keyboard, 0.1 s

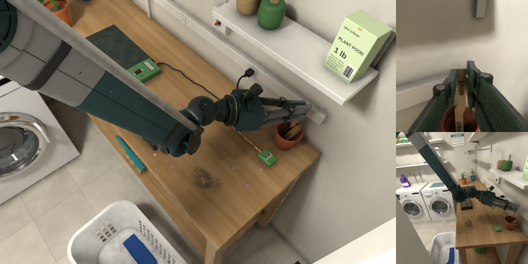R 304 690 549, 97 19 18, 18 0 -98, 17. Camera 896, 0 83 56, 100 0 0

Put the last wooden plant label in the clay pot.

> a2 f9 x6
